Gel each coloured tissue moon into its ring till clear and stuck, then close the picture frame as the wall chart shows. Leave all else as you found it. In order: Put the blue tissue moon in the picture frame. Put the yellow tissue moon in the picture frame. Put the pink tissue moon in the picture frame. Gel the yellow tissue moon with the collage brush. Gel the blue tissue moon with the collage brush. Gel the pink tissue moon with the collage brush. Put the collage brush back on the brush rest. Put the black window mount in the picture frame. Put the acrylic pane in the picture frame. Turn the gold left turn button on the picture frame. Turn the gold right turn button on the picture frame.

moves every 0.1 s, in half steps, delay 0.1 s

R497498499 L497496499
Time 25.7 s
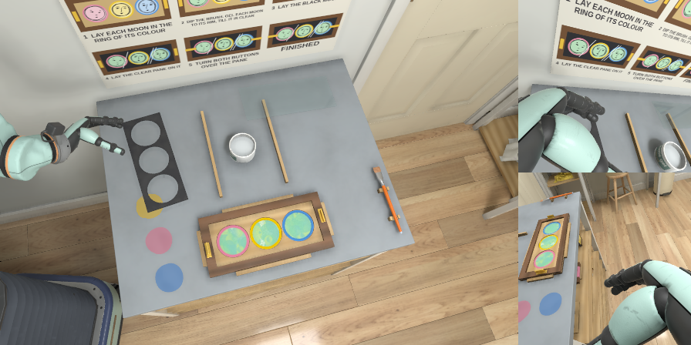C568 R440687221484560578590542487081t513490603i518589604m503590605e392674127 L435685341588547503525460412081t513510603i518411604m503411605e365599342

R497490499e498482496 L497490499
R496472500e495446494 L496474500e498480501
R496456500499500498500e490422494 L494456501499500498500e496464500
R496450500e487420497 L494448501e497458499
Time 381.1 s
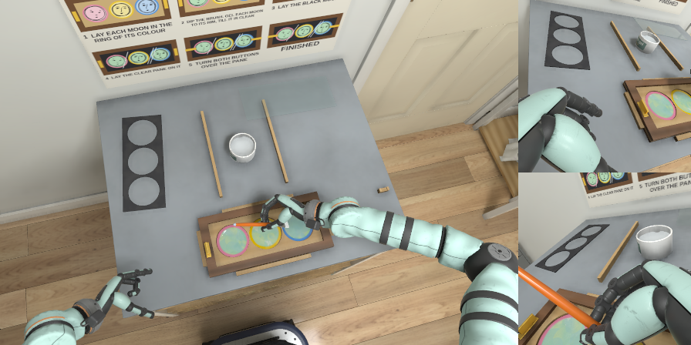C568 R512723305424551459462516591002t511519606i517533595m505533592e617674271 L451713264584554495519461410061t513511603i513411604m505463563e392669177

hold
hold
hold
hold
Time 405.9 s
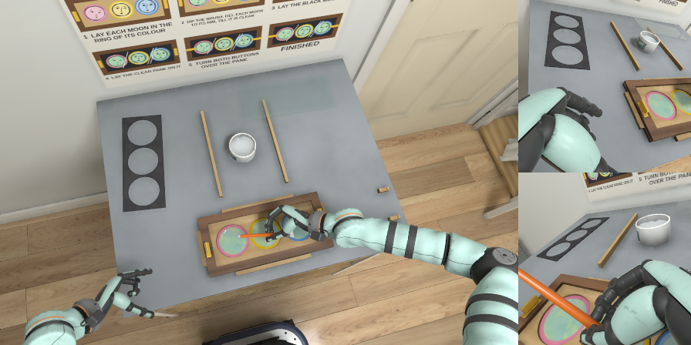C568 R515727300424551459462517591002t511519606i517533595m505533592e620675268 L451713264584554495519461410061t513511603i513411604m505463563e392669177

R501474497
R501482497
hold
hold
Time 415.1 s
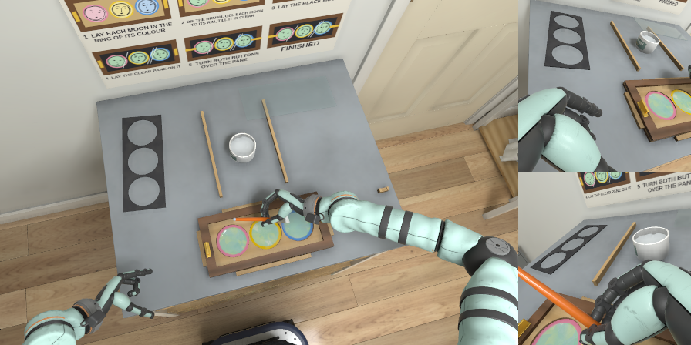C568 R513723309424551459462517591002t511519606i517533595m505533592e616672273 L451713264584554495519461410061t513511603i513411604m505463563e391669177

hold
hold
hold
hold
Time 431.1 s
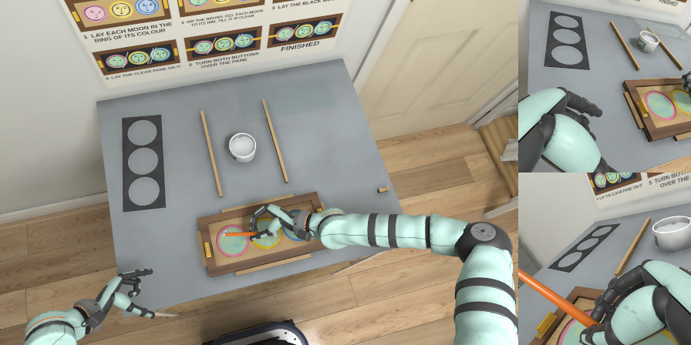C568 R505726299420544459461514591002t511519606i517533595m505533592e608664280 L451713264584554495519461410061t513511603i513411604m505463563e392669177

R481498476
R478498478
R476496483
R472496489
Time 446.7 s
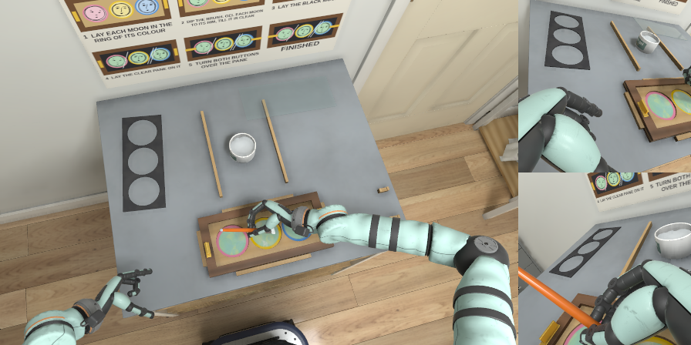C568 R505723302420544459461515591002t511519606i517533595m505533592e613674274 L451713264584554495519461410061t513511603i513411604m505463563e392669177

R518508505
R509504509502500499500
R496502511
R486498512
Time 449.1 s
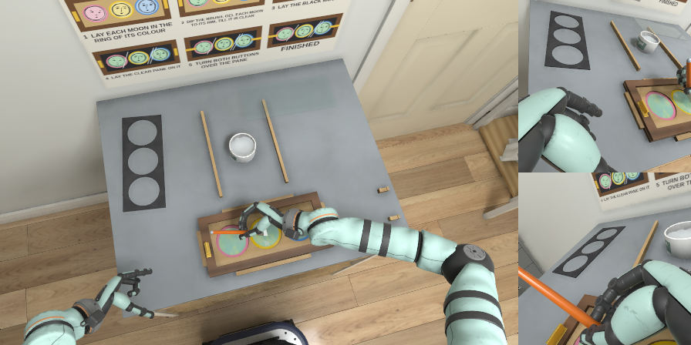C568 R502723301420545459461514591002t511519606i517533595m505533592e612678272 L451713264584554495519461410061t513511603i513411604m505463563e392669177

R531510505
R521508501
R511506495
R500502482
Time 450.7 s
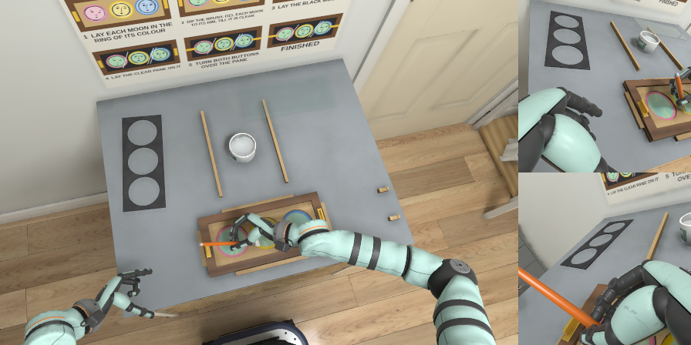C568 R493726295421545459461514591002t511519606i517533595m505533592e605691266 L451713264584554495519461410061t513511603i513411604m505463563e392669177

R489490510
R497480504
R502474499
R503482496
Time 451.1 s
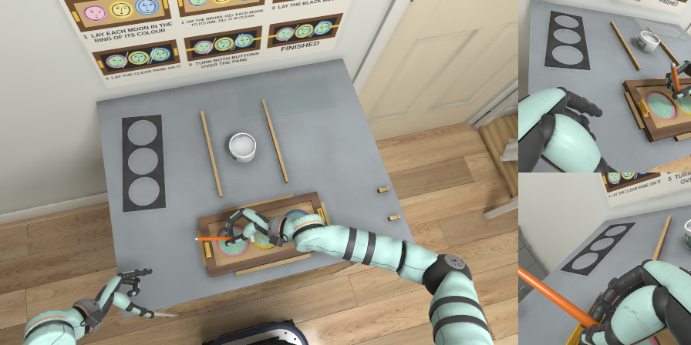C568 R491723297421545459461514591002t511519606i517533595m505533592e604690268 L451713264584554495519461410061t513511603i513411604m505463563e391669177

R502492499
hold
hold
hold
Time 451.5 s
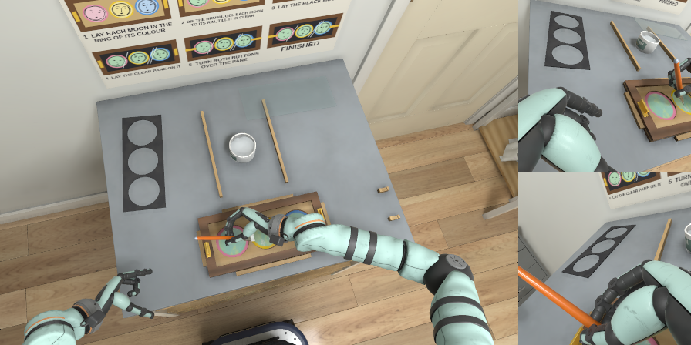C568 R491722297421545459461514591002t511519606i517533595m505533592e604690268 L451713264584554495519461410061t513511603i513411604m505463563e392669177

hold
hold
R502498499
hold
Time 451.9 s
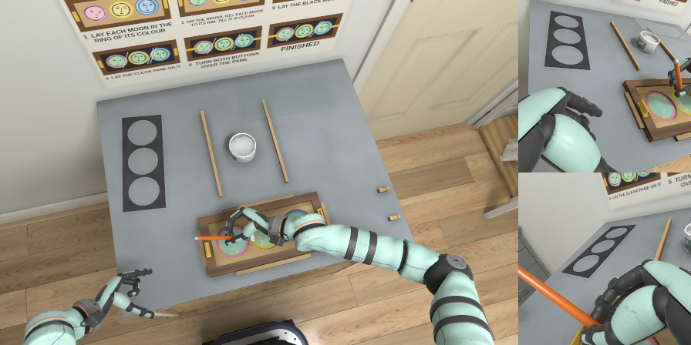C568 R491722297421545459461514591002t511519606i517533595m505533592e604690268 L451713264584554495519461410061t513511603i513411604m505463563e392669177

hold
hold
hold
hold
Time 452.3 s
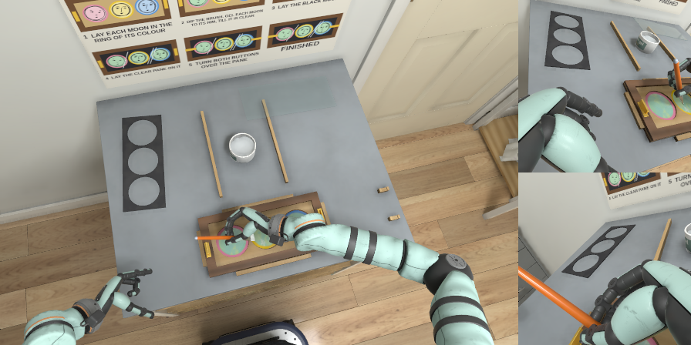C568 R491722297421545459461514591002t511519606i517533595m505533592e604690268 L451713264584554495519461410061t513511603i513411604m505463563e392669177

hold
hold
hold
hold
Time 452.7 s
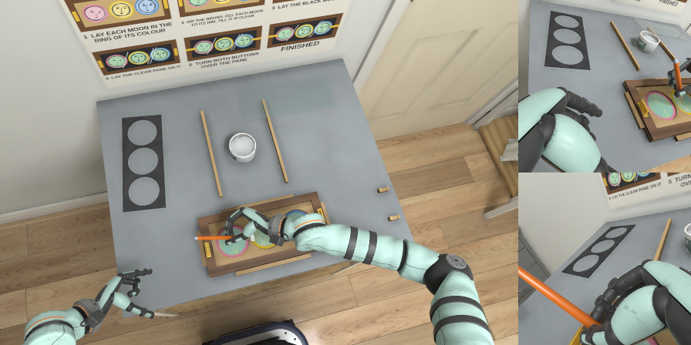C568 R491722297421545459461514591002t511519606i517533595m505533592e604690268 L451713264584554495519461410061t513511603i513411604m505463563e392669177

hold
hold
hold
hold
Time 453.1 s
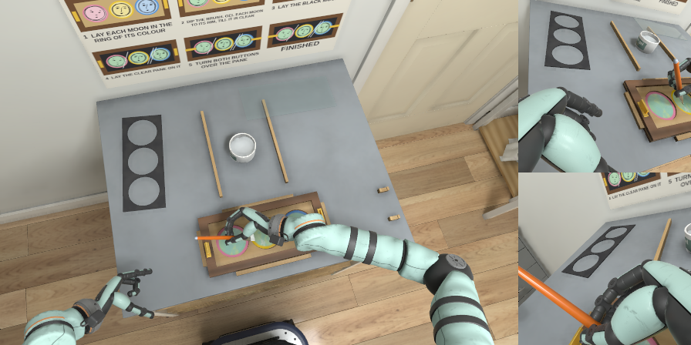C568 R491722297421545459461514591002t511519606i517533595m505533592e604690268 L451713264584554495519461410061t513511603i513411604m505463563e392669177

hold
hold
hold
hold
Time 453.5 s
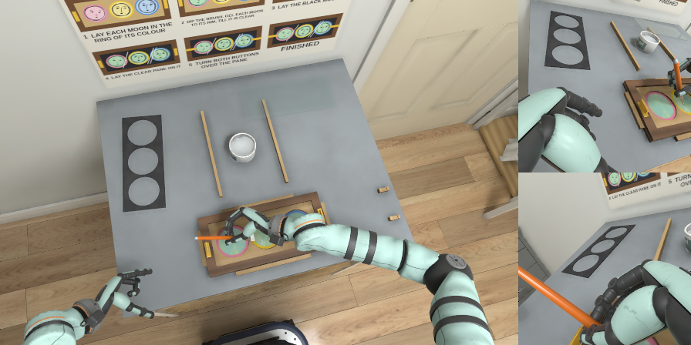C568 R491722297421545459461514591002t511519606i517533595m505533592e604690268 L451713264584554495519461410061t513511603i513411604m505463563e392669177

hold
hold
hold
hold
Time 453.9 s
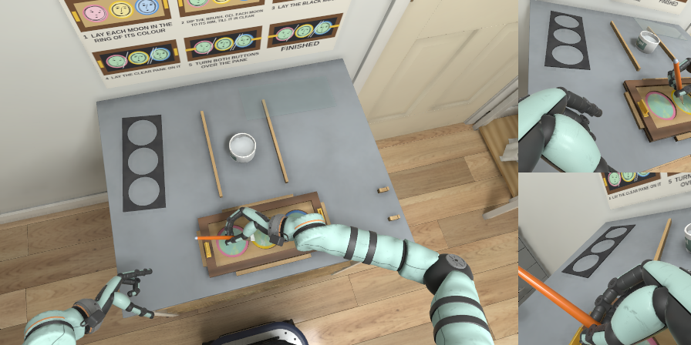C568 R491722297421545459461514591002t511519606i517533595m505533592e604690268 L451713264584554495519461410061t513511603i513411604m505463563e392669177

hold
hold
hold
hold
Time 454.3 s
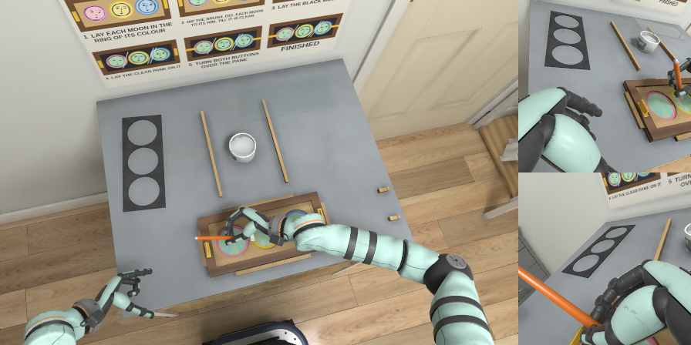C568 R491722297421545459461514591002t511519606i517533595m505533592e604690268 L451713264584554495519461410061t513511603i513411604m505463563e392669177

hold
hold
hold
hold
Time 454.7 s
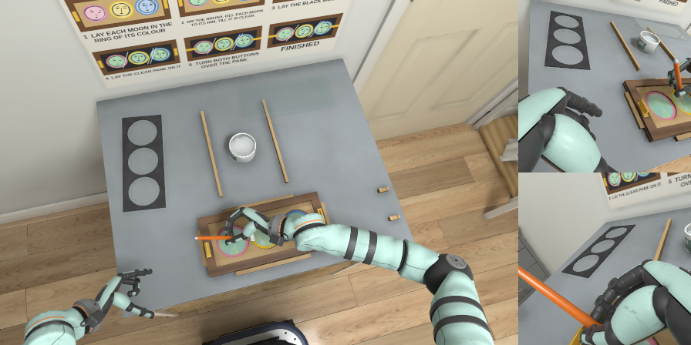C568 R491722297421545459461514591002t511519606i517533595m505533592e604690268 L451713264584554495519461410061t513511603i513411604m505463563e392669177

hold
hold
hold
hold
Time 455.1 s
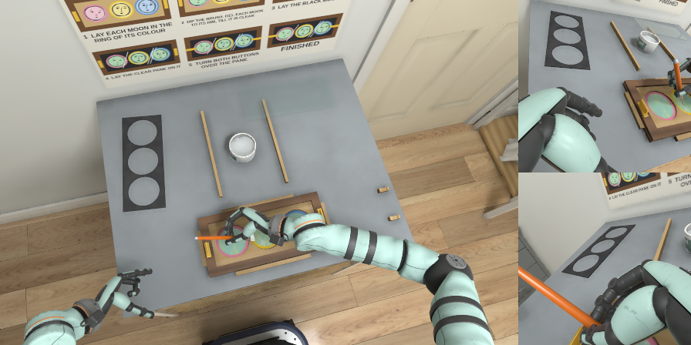C568 R491722297421545459461514591002t511519606i517533595m505533592e604690268 L451713264584554495519461410061t513511603i513411604m505463563e392669177

hold
hold
hold
hold
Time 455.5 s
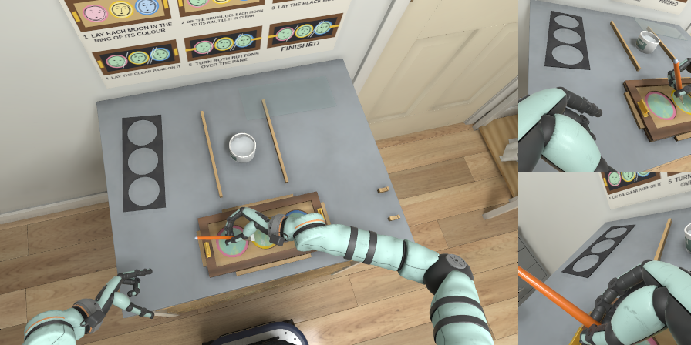C568 R491722297421545459461514591002t511519606i517533595m505533592e604690268 L451713264584554495519461410061t513511603i513411604m505463563e392669177

R528494506
R555494515
R574494519
R588492523e557416521
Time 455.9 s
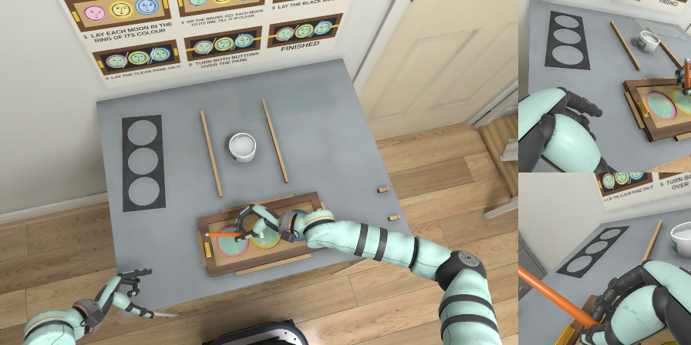C568 R499722300421545459461514591002t511519606i517533595m505533592e608686269 L451713264584554495519461410061t513511603i513411604m505463563e392669177

R592492528e557448494
R589492527e553502463
R568498515e538526454
R547508510e519528466
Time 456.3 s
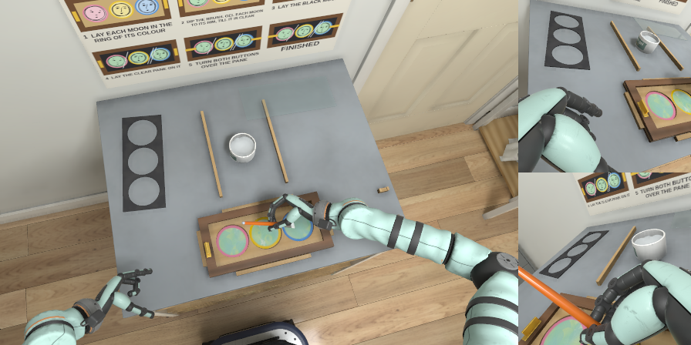C568 R520721306421545459461514591002t511519606i517533595m505533592e623678264 L451713264584554495519461410061t513511603i513411604m505463563e392669177

R530514507e507528474
R522520505e501526479
R520514504e501518484
R515508504501500502500e500510491
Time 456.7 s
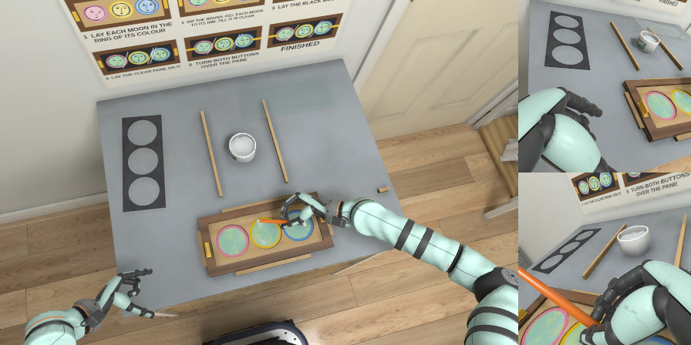C568 R525725308421545459461514591002t511519606i517533595m505533592e624682260 L451713264584554495519461410061t513511603i513411604m505463563e391669177

R502504508e490508503
R487498515
R479498517
R473498513
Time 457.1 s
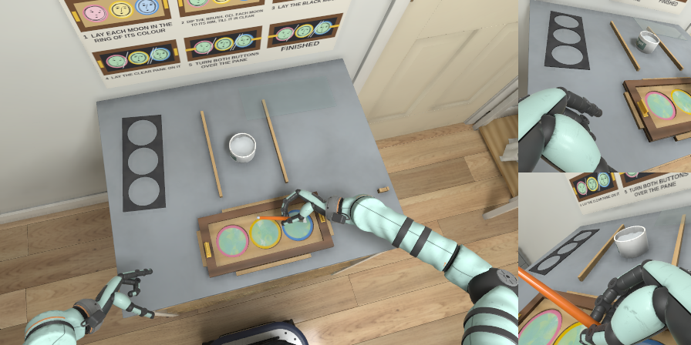C568 R524726310420544459461514591002t511519606i517533595m505533592e623684260 L451713264584554495519461410061t513511603i513411604m505463563e392669177

R471496510
R472498503
R471496496500500500500
R472496489
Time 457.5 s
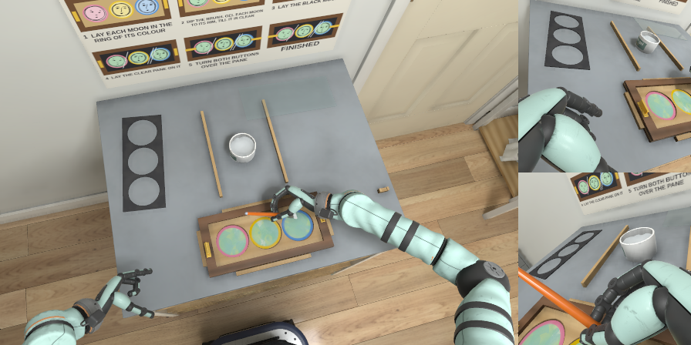C568 R517726312420545459461514591002t511519606i517533595m505533592e617684265 L451713264584554495519461410061t513511603i513411604m505463563e392669177

R475496486
R477498480
R481496476
R487496473
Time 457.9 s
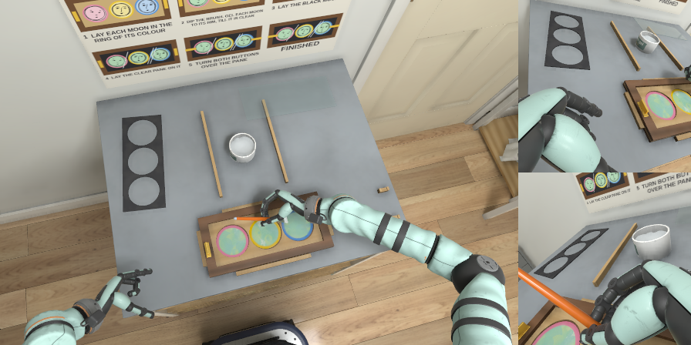C568 R511726308420545459461514591002t511519606i517533595m505533592e615683267 L451713264584554495519461410061t513511603i513411604m505463563e392669177

R490494476
R495492480
R499482489
R505474497
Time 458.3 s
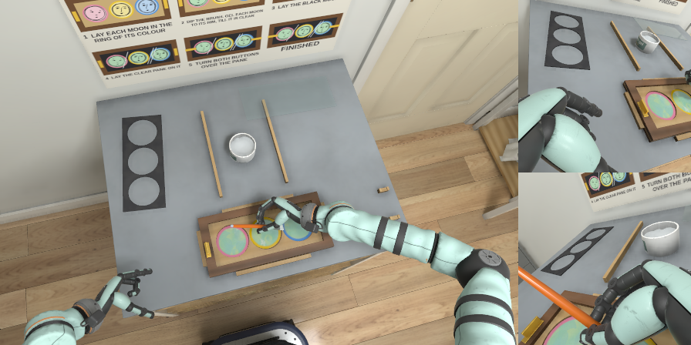C568 R510724304420544459461514591002t511519606i517533595m505533592e616678269 L451713264584554495519461410061t513511603i513411604m505463563e392669177

R526482503
R547494505
R558500509
R561504510
